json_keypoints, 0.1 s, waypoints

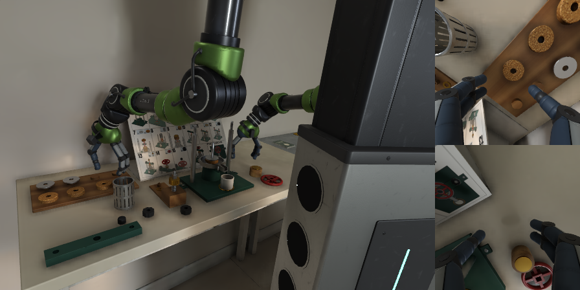R 558 9 877, 14 1 -99, 10 -100 0, 76, tips 0 -47 146, 12 46 147, -12 46 147. L 388 505 893, -1 -1 -100, 41 91 -2, 69, tips 0 44 145, 12 -43 147, -12 -42 147. Base. Camera -403 313 1242, 93 -18 -31, -17 -98 8
{"right": {"points": [541.5, 6.8, 996.2, 553.4, 56.1, 877.4, 563.0, -39.0, 877.3], "thumb": [0.0, -46.8, 145.8], "index": [11.5, 45.9, 147.1], "middle": [-11.5, 45.9, 147.1]}, "left": {"points": [388.6, 506.1, 1012.6, 406.1, 545.3, 891.9, 369.2, 463.8, 893.3], "thumb": [0.0, 44.0, 145.4], "index": [11.5, -42.5, 146.9], "middle": [-11.5, -42.4, 146.7]}, "base": [0.0, 0.0, 0.000]}

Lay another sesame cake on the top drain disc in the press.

{"right": {"points": [541.4, 7.1, 996.0, 553.4, 56.7, 877.3, 562.9, -39.0, 877.1], "thumb": [0.0, -46.8, 146.0], "index": [11.5, 46.7, 146.9], "middle": [-11.5, 46.7, 146.9]}, "left": {"points": [378.0, 522.5, 985.8, 397.0, 563.1, 865.8, 359.5, 481.5, 865.8], "thumb": [0.0, 43.7, 145.4], "index": [11.5, -42.7, 146.9], "middle": [-11.5, -42.5, 146.7]}, "base": [-0.2, 0.0, 0.000]}
